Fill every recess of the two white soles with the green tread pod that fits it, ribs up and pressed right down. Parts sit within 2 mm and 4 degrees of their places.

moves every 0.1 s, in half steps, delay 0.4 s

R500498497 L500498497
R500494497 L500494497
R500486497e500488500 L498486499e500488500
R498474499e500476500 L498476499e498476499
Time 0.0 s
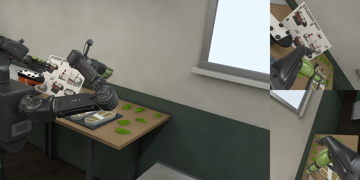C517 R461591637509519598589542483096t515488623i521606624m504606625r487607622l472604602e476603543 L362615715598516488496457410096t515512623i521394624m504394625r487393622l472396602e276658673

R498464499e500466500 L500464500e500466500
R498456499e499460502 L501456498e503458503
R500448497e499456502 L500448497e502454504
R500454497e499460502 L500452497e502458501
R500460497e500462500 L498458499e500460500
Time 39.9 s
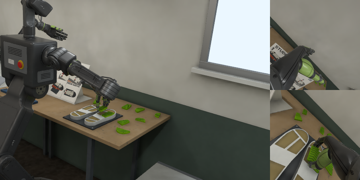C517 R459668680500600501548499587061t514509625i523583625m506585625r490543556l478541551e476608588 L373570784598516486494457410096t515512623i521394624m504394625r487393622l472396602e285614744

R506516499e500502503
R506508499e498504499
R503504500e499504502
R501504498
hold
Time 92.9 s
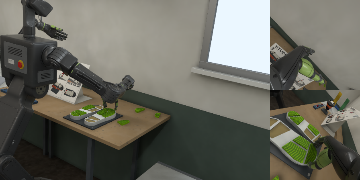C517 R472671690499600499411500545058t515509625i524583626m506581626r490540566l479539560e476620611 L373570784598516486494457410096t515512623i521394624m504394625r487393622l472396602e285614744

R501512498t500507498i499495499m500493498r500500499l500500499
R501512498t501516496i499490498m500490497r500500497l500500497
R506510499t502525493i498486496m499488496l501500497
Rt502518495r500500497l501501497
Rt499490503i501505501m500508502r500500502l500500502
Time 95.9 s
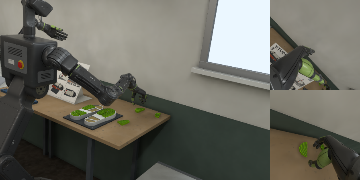C517 R519666712503599512590492543053t515513625i524581625m506581625r490540566l479539559e471627622 L373570784598516486494457410096t515512623i521394624m504394625r487393622l472396602e285614744

R521504509502536504500
R512502505502522501500
R504500501500510500500
hold
R497498497500500500500
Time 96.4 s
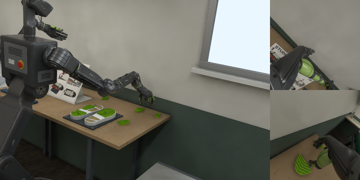C517 R533669718505599516598499480053t515513625i524581625m506581625r490540566l479539559e466623649 L373571784598516486494457410096t515512623i521394624m504394625r487393622l472396602e285614744

R498498496
hold
hold
R498498499
B500496500
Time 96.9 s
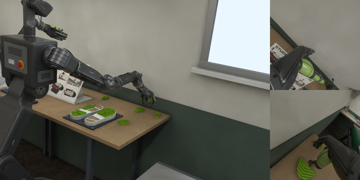C517 R535670719505599516595500470053t515513625i524581625m506581625r490540566l479539559e465620654 L373570784598516486494457410096t515512623i521394624m504394625r487393622l472396602e285614744

B498484501
B497470501
B496459501
B495456501
B495462502
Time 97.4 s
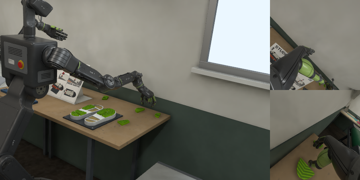C517 R535669719506599516595499470053t515513625i524581625m506581625r490540566l479539559e466620654 L373571784598515486494457410096t515512623i521394624m504394625r487393622l472396602e286614743

R493494502 B497474501
hold
hold
hold
hold
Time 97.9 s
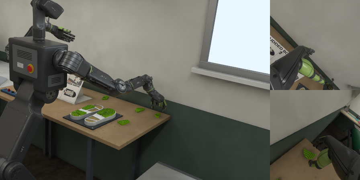C517 R553671704504599517596501471053t515513625i524581625m506581625r490540566l479539559e481620641 L391570768598517486494457410096t515512623i521394624m504394625r487393622l472396602e301614730

hold
hold
hold
hold
hold
